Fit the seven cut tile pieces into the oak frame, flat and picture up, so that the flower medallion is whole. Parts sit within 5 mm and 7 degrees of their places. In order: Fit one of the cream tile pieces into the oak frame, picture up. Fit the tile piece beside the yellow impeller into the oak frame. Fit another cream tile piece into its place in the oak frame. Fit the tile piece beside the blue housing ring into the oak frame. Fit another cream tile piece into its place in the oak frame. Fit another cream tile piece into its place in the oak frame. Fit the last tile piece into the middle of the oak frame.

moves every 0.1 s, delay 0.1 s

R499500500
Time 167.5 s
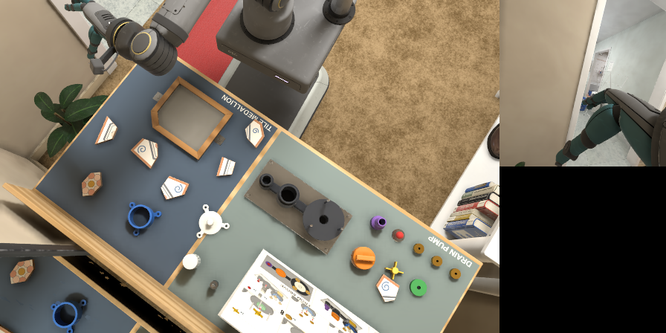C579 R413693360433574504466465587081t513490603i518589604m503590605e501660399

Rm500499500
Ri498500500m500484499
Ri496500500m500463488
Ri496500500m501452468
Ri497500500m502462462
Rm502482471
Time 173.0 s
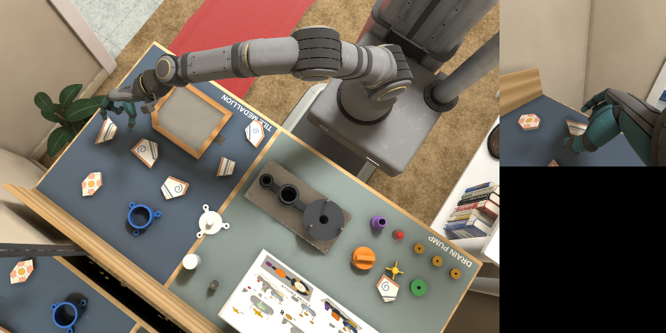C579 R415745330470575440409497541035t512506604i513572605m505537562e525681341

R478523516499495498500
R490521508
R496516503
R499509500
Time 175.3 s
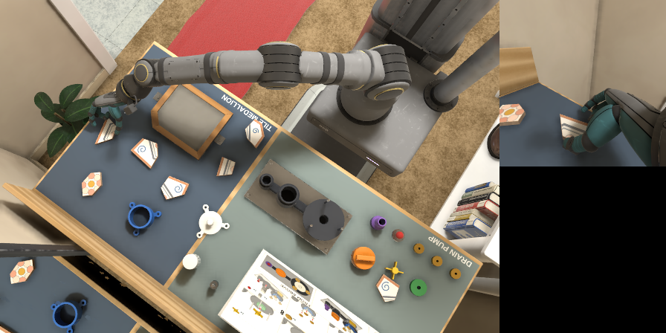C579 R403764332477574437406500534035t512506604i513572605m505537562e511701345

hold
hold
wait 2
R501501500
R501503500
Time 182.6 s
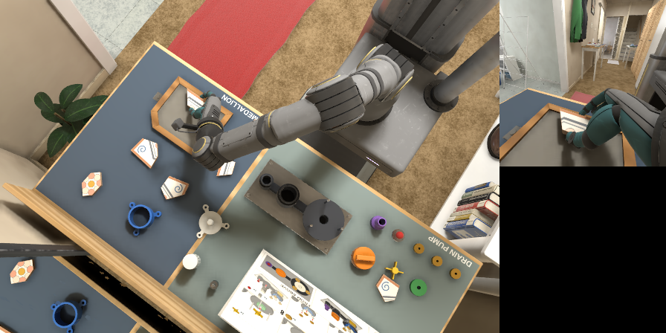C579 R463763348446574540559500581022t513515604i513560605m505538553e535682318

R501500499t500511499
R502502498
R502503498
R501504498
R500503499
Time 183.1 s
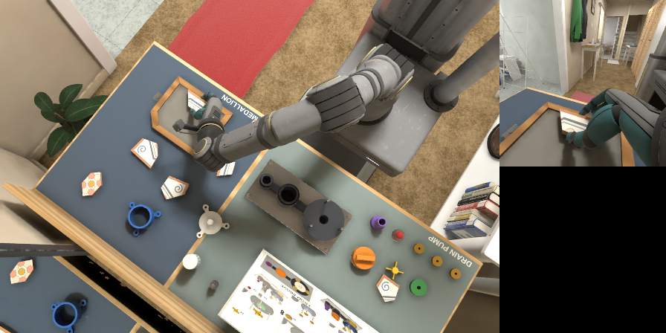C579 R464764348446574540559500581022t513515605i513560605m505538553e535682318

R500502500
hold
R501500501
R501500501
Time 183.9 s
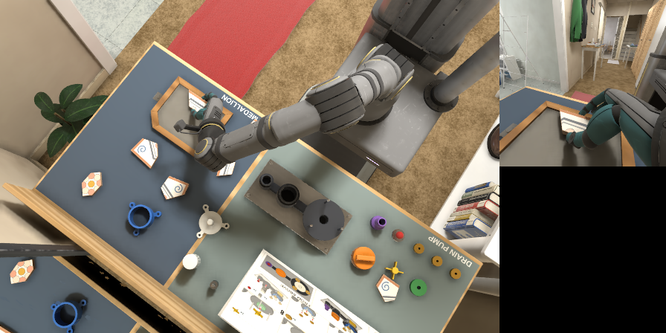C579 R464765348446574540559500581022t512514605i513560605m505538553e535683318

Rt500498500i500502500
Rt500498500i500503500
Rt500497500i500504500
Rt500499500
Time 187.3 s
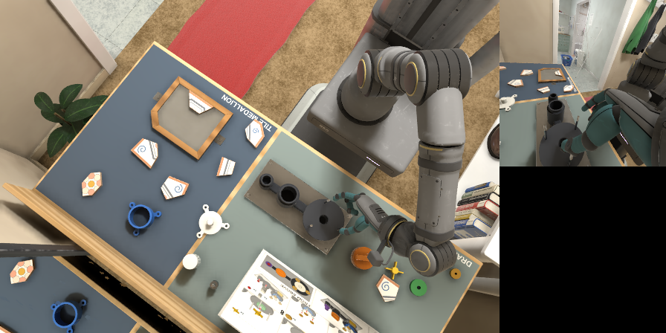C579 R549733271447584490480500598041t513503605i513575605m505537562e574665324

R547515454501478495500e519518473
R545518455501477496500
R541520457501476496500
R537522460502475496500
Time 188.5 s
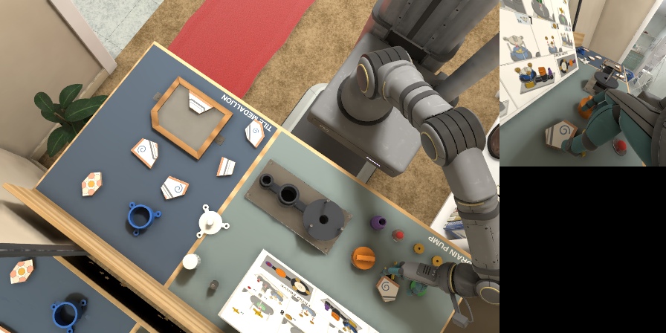C579 R583756235478592467417500556041t513503605i513575605m505537562e586683303

hold
R500502499
hold
hold
hold
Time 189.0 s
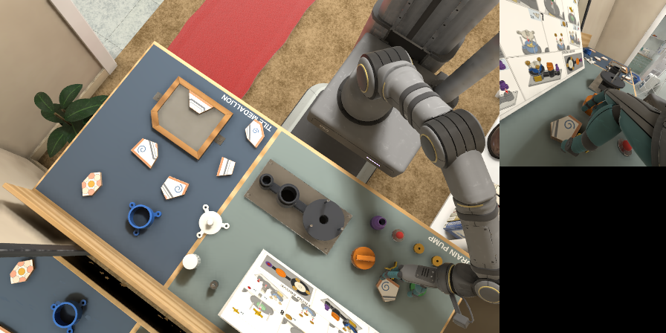C579 R583758234480592467414500551041t513503605i513575605m505537562e586683303

hold
R498500501
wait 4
R497503499
R495508498
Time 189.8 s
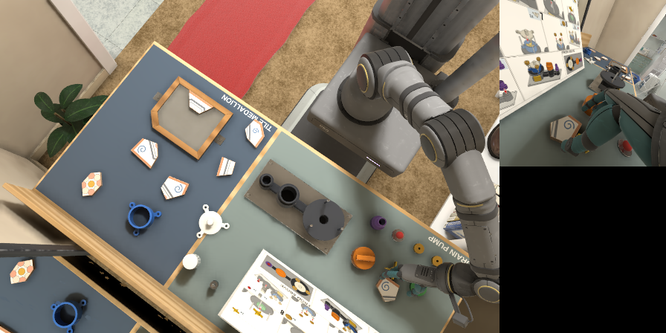C579 R583759234480592467414500551041t513503605i513575605m505537562e586683303

R493517497
R493522497
R495521498
R497515499
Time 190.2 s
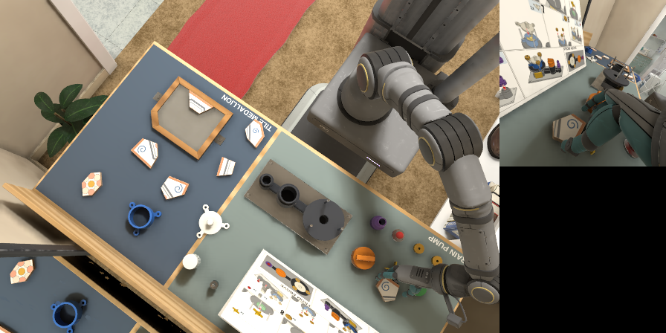C579 R582762233480592467414500552041t513503605i513575605m505537562e586685301

R498507500
R499503500
hold
Rt499501500i500498500
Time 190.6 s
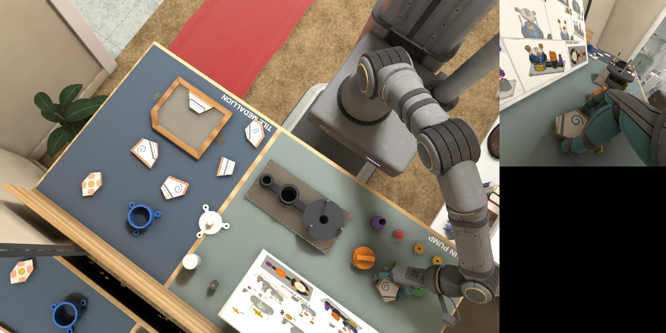C579 R581767233480592467414500552041t513503605i513575605m505537562e586687300

Rt499504500i500496500
Ri500496500
Rt500503500i500495500
Rt500503500i500495500
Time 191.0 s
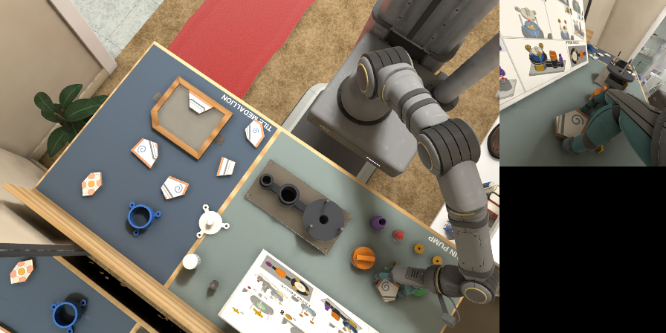C579 R581767233480592467414500551037t512505605i513572605m505537562e586687300

Ri500495500
Rt500503500i500495500
Rt501500500i500498500
Rt501505500i501495500m500500499
Rt501509499i501491499m500500497
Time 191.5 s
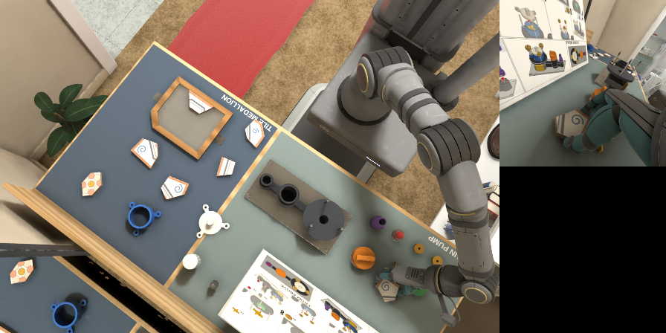C579 R581767233480592467414500551033t512507605i512568605m505537562e586687300

Rt500511499i501490499
Rt500512499i501488498m500500497
Rt500512499m500500497
hold
Rm500500497
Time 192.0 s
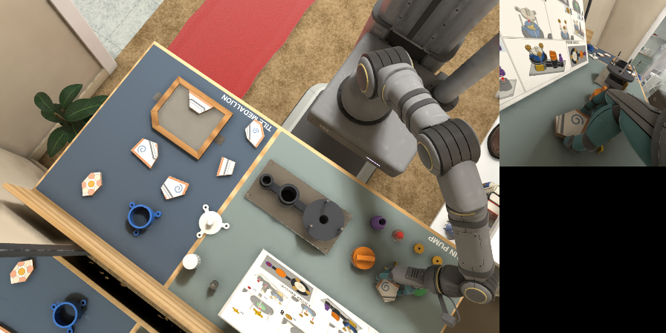C579 R581767233480592467414500551031t513508604i513566605m505537559e586687300

hold
R499498501
R499494501m500500498
R497487501
R490477500
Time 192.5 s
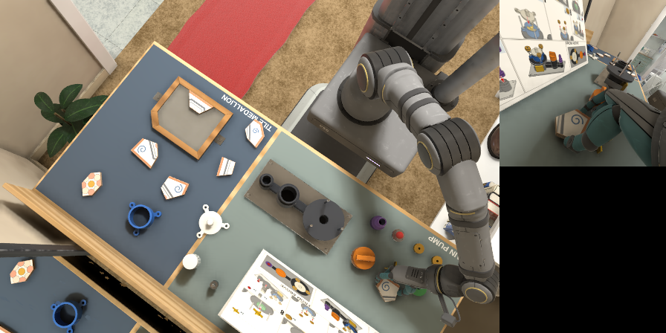C579 R581767233480592467414500551031t512508604i513566605m505537555e586687300

R479470500m500501498
R462469501499502500500
R448474503499503500500
R438481506500505500500e480483513
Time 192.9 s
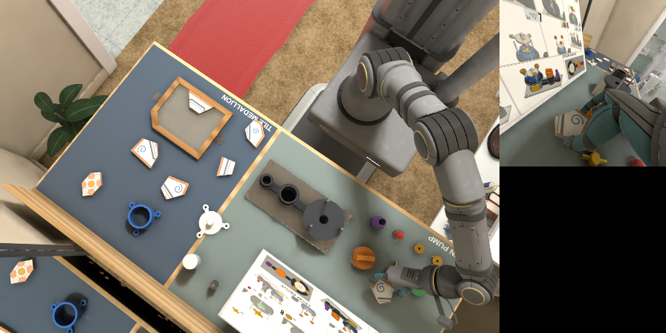C579 R573757233480592466415501552031t512508604i513566605m505538553e583682303

R434487509500506500500
R433493512500508501500
R433496515500509501500
R434498519500510500500
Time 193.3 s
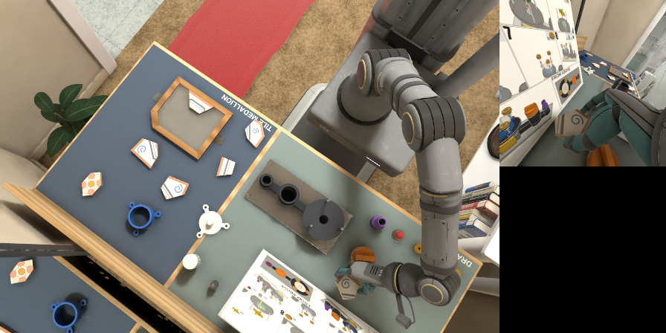C579 R551753236477592468419500558031t512508604i513566605m505538553e576677307

R436499523500511500500
R438499527500513500500
R440499530500514500500
R442499534500516500500
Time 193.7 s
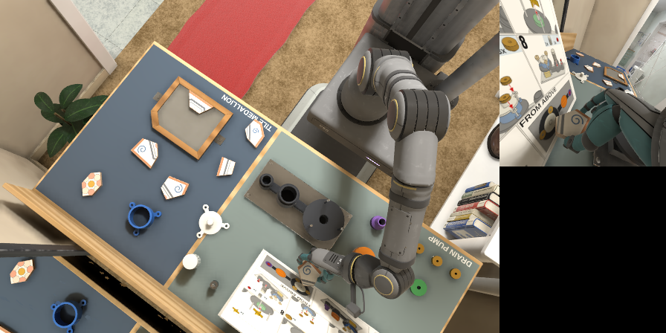C579 R529753244473592471428500569031t512508604i513566605m505538553e568674310

R444499538500517500500
R447500542500519500500
R449500545500520500500e488497507
R453499548500521500500
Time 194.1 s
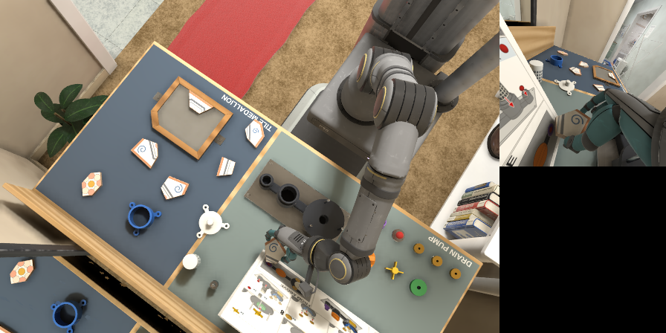C579 R510753257468592477443501582031t512508604i513566605m505538553e562673313

R456499550501521500500
R459499553501522500500
R462500555501523501500
R466500557500524501500
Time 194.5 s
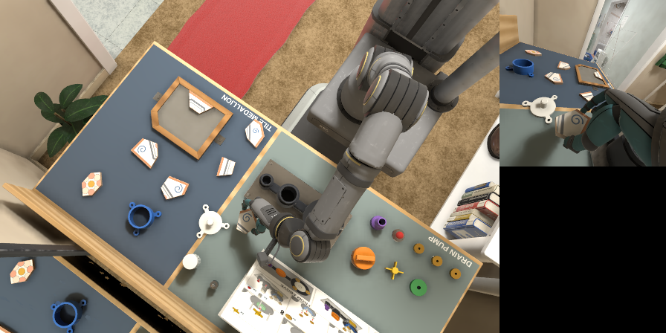C579 R495753275463592487466500594031t512508604i513566605m505538553e558672316

R469500557500524500500
R471499557500523500500
R474500557500523500500
R477500557500523500500
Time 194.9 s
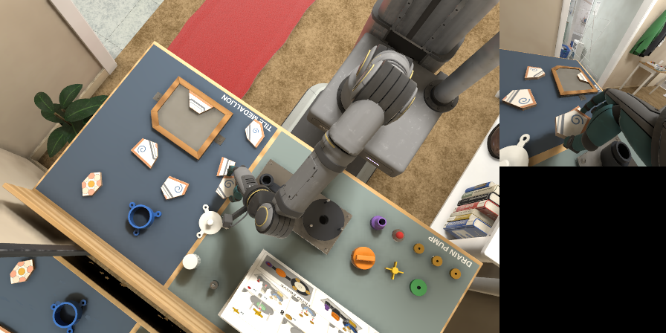C579 R484753295461592497493500600031t512508604i513566605m505538553e553671319

R479501558500524500500
R481502558501524500500
R482503558501524500500
R484506557500523500500
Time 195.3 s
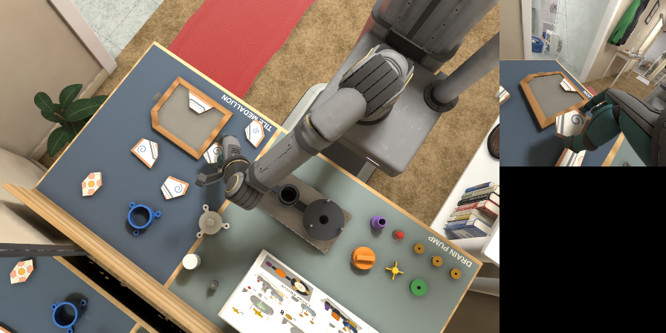C579 R477753315462592508522500598031t512508604i513566605m505538553e548671322

R486509554500522500500
R489513547500518500500e484508501
R492516537501514500500
R495516523500509500500
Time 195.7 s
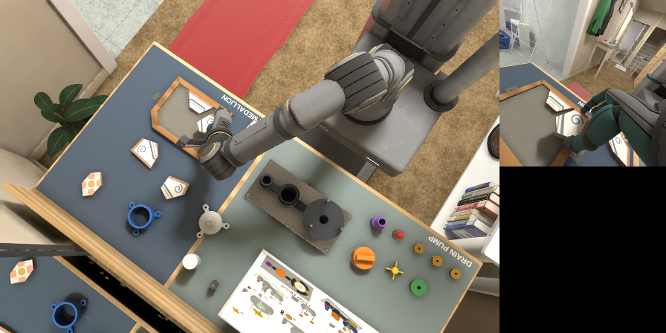C579 R473756332465592517543500590031t512508604i513566605m505538553e542673324

R498514512
R499508504500502500500
hold
hold
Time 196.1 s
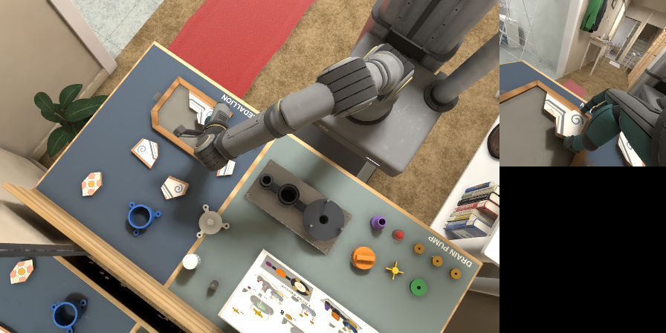C579 R472761338466592520550500586031t512508604i513566605m505538553e539676323

R500500500
hold
hold
Rt502512499
R500500499
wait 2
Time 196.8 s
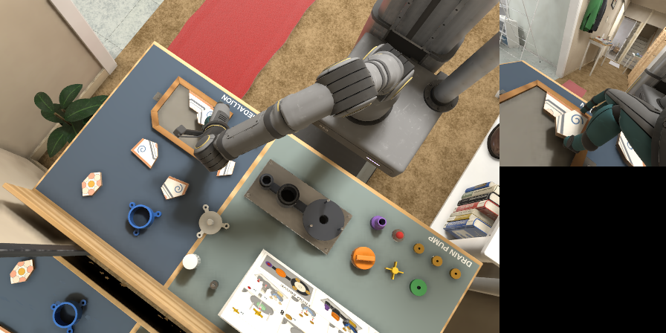C579 R472761338466592520550500586031t513508604i513566605m505538553e539676323

R501502500
R501505501
R501506501e496500504
R500505501e495500505
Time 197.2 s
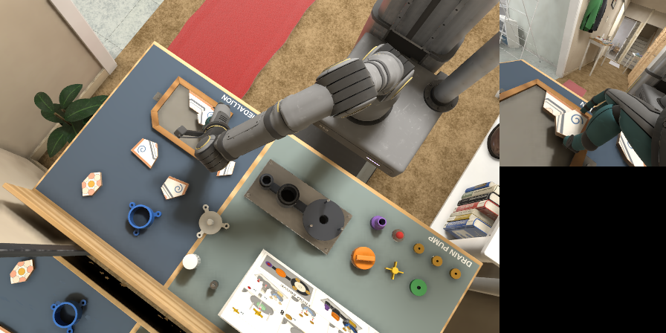C579 R472762338466592520550500586031t514508605i513566605m505538553e539676323

R500504500e495500506
R500504500e496501504
R501503501
R502501502t500512499
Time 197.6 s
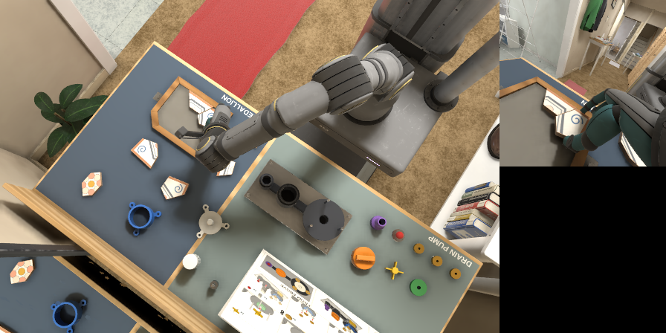C579 R472764338466592520550500586031t514508605i513566605m505538553e537676325

R503500503
R503500503t500509499i501491499
R502500502t500503500i500497500
Rt500499500i500501500
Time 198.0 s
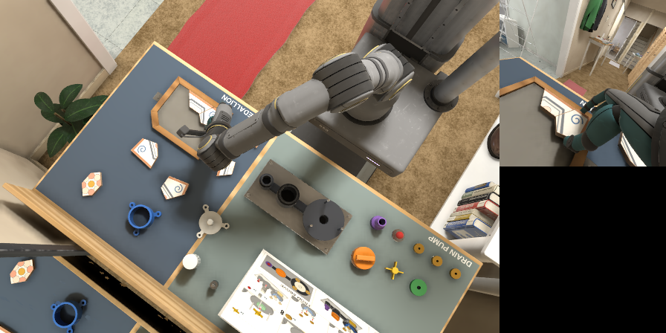C579 R473764339466592520550500586032t513508604i513566605m505538553e537676325

Rt500499500
Rt500498500i500502500
Rt500498500i500502500
Rt500497500i500503500
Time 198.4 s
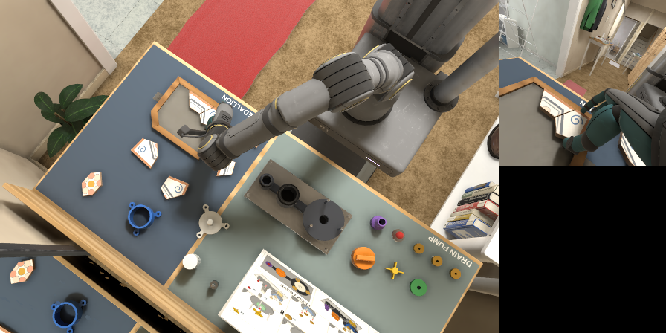C579 R474764339466592520550500586034t513506604i513568605m505538553e538675325

Rt500499500i500504500m500499504
Rm500498506
Rt500501500m500499507
Rm500500505
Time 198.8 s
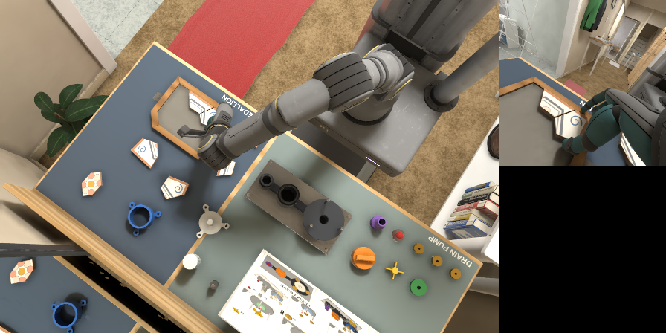C579 R474764339466592520550500586037t513504604i513572605m505536557e538675325

Rm500501504
hold
hold
R500495500
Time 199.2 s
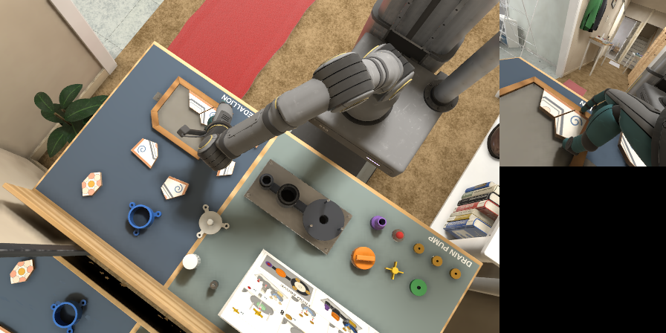C579 R474764339466592520550500586037t513505604i513573605m505537562e538675325

R500490500
R500481500
R500477500
R500478500
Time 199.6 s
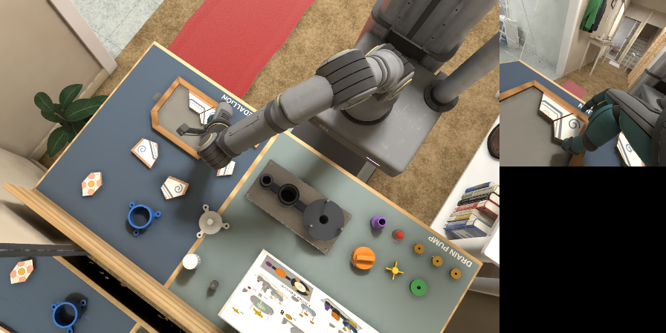C579 R474761339466592520551500586037t513505604i513573605m505537562e539674326

R500484500
R499491500
hold
hold
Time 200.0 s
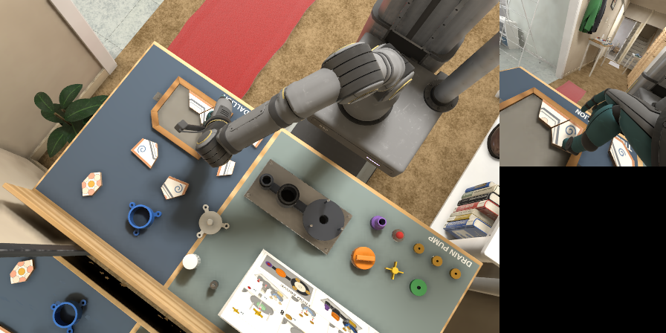C579 R474755339466592520550500586037t513505604i513573605m505537562e541672328

R500500500
hold
B500499500
B500492500
B501478500
B501462500
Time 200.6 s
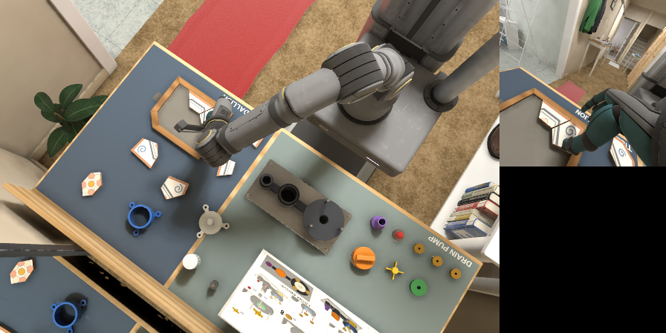C579 R474755339466592520550500586037t513505604i513573605m505537562e540672329

B502449499
B502442499
B502439500
B502441500
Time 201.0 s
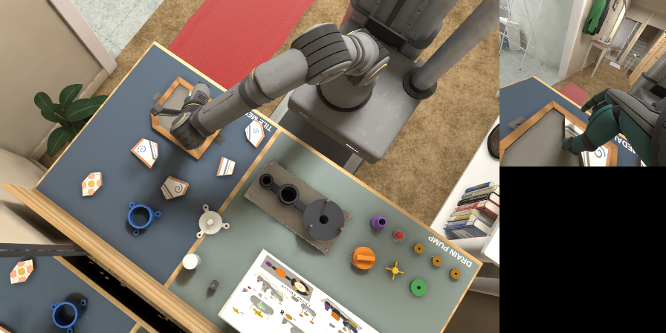C579 R458755350466592520551500586037t513505604i513573605m505537562e525672339

B502448500
B501460499
B500476500
hold
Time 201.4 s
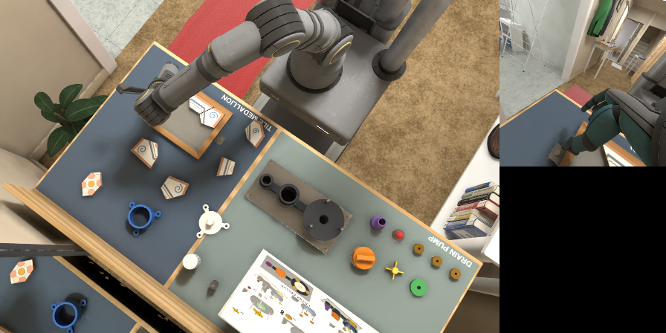C579 R441755361466592520551500586037t513505604i513573605m505537562e507672351

hold
hold
hold
hold
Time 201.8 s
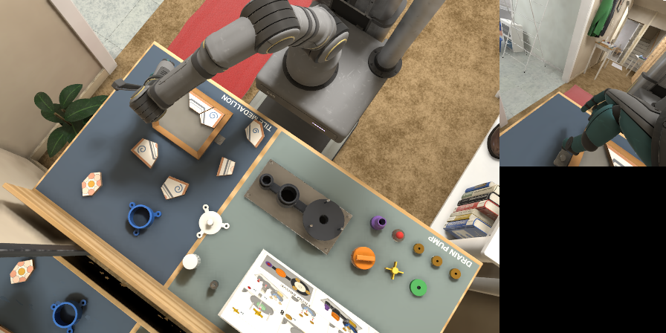C579 R439755363466592520551500586037t513505604i513573605m505537562e506672352

R499500495t500496500i500505500
R499501488501500502500
R499502475502500503500
R498503464503500505500t500498500i500502500
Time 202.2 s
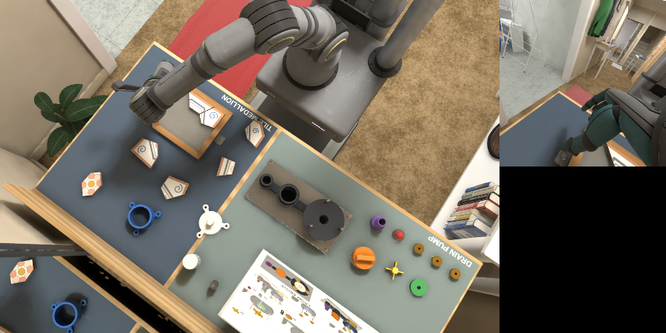C579 R438755362466592520551500586041t513503604i513576605m505537562e505672351

R497503451504500506500
R497504443504501508500
R497505438505501509500
R497505437505501509500e491530471
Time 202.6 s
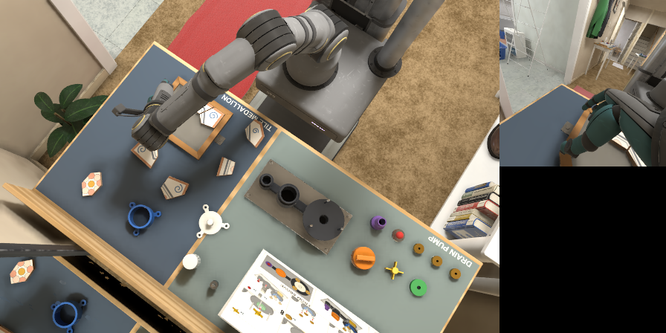C579 R437756350461589524551499586044t513501604i513578605m505537562e504677344

R497505439505500508500e491533473
R497504444504500507500
R497504453503500507500
R498503461503500506500
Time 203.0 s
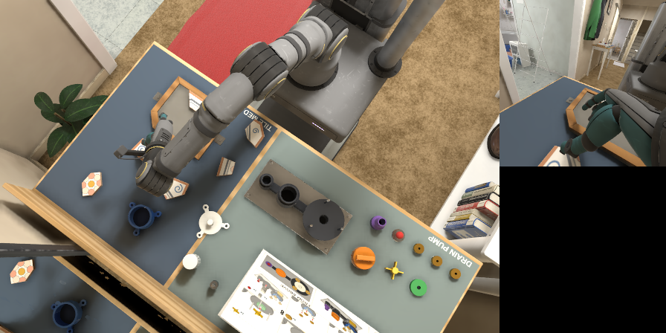C579 R436758326452582530552499586044t513501604i513578605m505537562e501688335

R498503472
R499501482501500502500
R499501491500500501500
hold
